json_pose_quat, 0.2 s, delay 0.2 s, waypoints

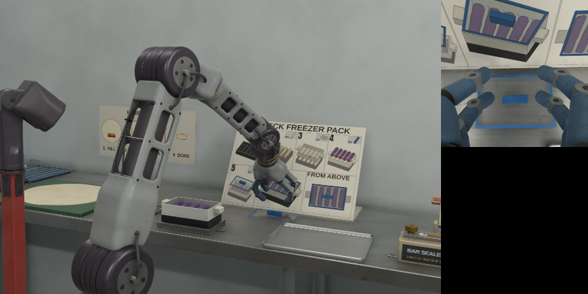R 945 -150 72, 64 0 -77, 1 -100 1, 56, tips 18 -36 147, 18 36 147, -18 36 147, -18 -36 147. Base. Camera -554 -595 432, 91 38 -14, 39 -92 3
{"arm": {"position": [0.945, -0.150, 0.072], "rotation": [0.004, 0.940, 0.004, 0.340], "gripper": 0.056, "thumb": [0.018, -0.036, 0.147], "index": [0.018, 0.036, 0.147], "middle": [-0.018, 0.036, 0.147], "ring": [-0.018, -0.036, 0.147]}, "base": [0.000, 0.000, 0.000]}

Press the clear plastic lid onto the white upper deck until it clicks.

{"arm": {"position": [0.945, -0.150, 0.065], "rotation": [0.009, 0.940, 0.008, 0.340]}, "base": [0.000, -0.001, 0.000]}
